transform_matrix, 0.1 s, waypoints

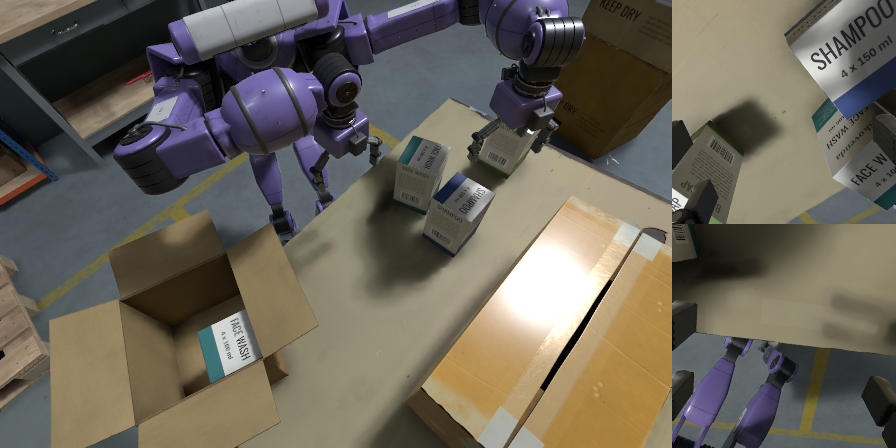R 444 101 234, -1 -1 -100, 37 -93 0, 128. L 540 439 261, 0 -1 -100, 0 -100 1, 128. Camera 941 -36 842, -52 10 -85, 32 94 -8
right matrix: 0.928 0.373 -0.007 0.444 0.373 -0.928 -0.007 0.101 -0.009 0.004 -1.000 0.234; gripper: 0.128
left matrix: 1.000 0.000 -0.003 0.540 -0.001 -1.000 -0.007 0.439 -0.003 0.007 -1.000 0.261; gripper: 0.128

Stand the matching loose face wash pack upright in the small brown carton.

right matrix: 0.860 0.510 0.001 0.436 0.510 -0.860 0.001 0.199 0.001 0.000 -1.000 0.229
left matrix: 1.000 0.002 0.000 0.540 0.002 -1.000 0.000 0.535 0.000 0.000 -1.000 0.261
